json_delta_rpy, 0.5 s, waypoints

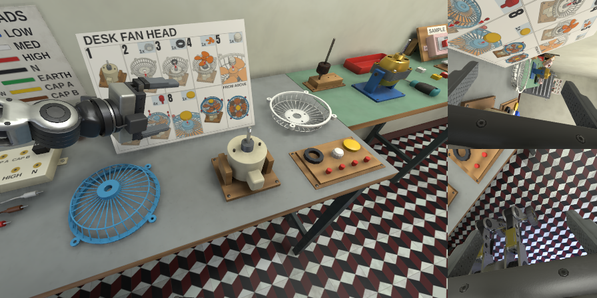R 281 -367 271, 9 10 -99, -21 -97 -12, 110. L 497 152 146, 73 -61 -33, 14 -34 93, 110. Base. Head 2 47. Camera 119 3 414, 68 3 -73, 4 -100 0

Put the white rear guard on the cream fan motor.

{"right": {"position": {"x": 61.1, "y": 13.6, "z": -63.7}, "rotation": {"roll": 3.7, "pitch": -1.8, "yaw": -6.9}}, "left": {"position": {"x": 0.2, "y": 0.1, "z": -0.2}}, "base": {"forward": -0.4, "left": 0.0, "turn_left": 0.0}, "head": {"pan": -0.2, "tilt": 0.0}}
